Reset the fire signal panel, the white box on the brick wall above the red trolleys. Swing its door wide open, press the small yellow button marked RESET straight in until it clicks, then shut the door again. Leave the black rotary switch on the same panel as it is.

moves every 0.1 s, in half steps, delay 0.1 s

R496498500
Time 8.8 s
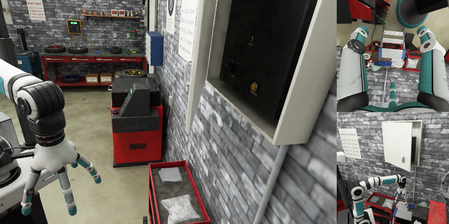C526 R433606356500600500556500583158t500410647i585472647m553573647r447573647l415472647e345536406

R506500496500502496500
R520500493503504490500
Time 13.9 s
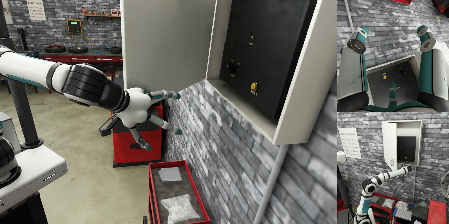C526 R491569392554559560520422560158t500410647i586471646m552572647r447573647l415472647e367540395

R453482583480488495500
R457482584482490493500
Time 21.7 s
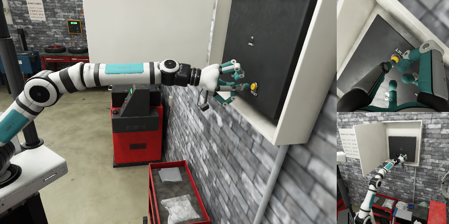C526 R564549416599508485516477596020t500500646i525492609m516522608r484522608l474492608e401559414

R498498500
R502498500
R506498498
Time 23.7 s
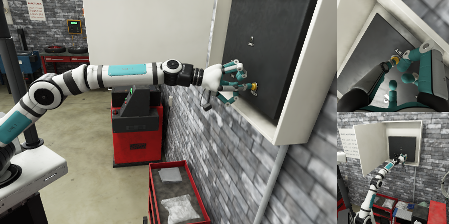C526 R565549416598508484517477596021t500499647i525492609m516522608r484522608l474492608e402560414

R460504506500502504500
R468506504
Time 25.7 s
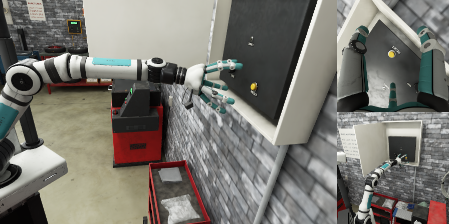C526 R551552419598511483519480596158t500410647i585472647m553573647r447573647l415472646e389550414

R447538545494500506500
R441544547494500504500
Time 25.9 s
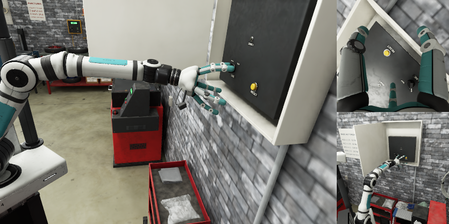C526 R546556424597513482520483596158t500410647i585472647m553573647r447573647l415472646e386548415

R435546550492500504500
R431550556492498502500
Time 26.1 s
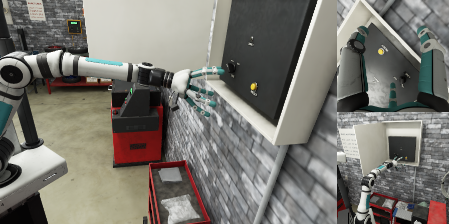C526 R540561429597513481520486597158t500410646i585472647m553573647r447573647l415472646e381546416

R427552558492498500500
R425554558492496498500
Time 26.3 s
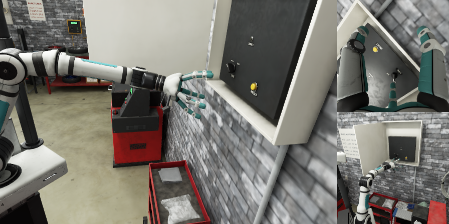C526 R533566435598513482520489597158t500410646i585472647m553573647r447573647l415472646e376543417

R424554560492496496500
R422554560494494492500
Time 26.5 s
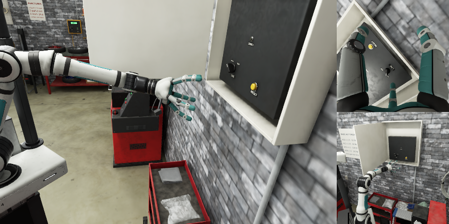C526 R525572442598511483518492598158t500410646i585472647m553573647r447573647l415472646e371542418

R420552560495492490500
R420548560497490490500
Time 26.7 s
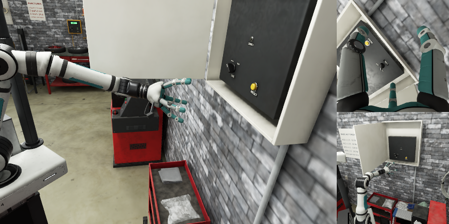C526 R517578449599507485515493599158t500410646i585472647m553573647r447572647l415472646e367540418

R420548560497490488500
R418544559499490486500
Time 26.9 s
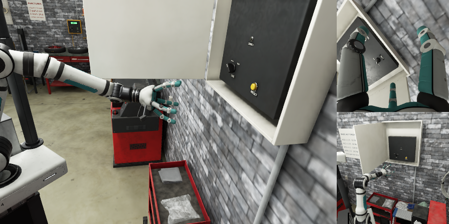C526 R508583455599503489511494599158t500410646i585472647m553573647r447572647l415472646e364540418

R418538559501488486500
R421530556503488486500
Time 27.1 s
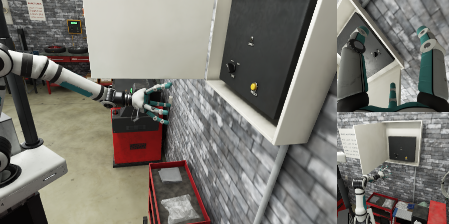C526 R500588462600498493507494600158t500410646i585472647m553573647r447572647l415472646e362539419

R421522554505488484500
R425512550509490484500
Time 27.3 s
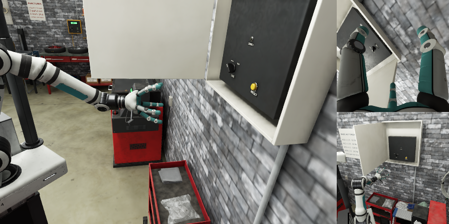C526 R491591468600493497502492600158t500410646i585472647m553573647r447572647l415472646e360539420

R427502546511490485500
R432490538513492485500
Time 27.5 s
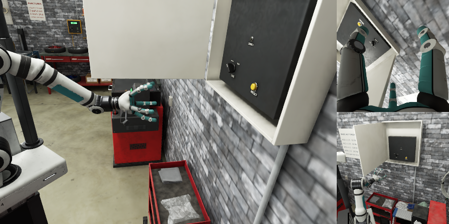C526 R483592474599487501498489599158t500410646i585472647m553573647r447572647l415472646e359539421

R438478529517492485500
R445466519519494485500
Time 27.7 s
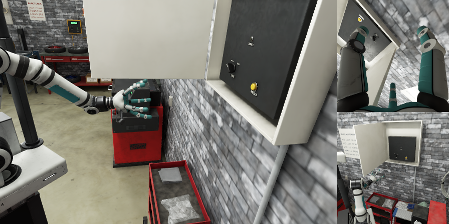C526 R476590478598481503494484599158t500410646i585472647m553573647r447572647l415472646e357538421

R451462511519496485500
R460464506519496489500
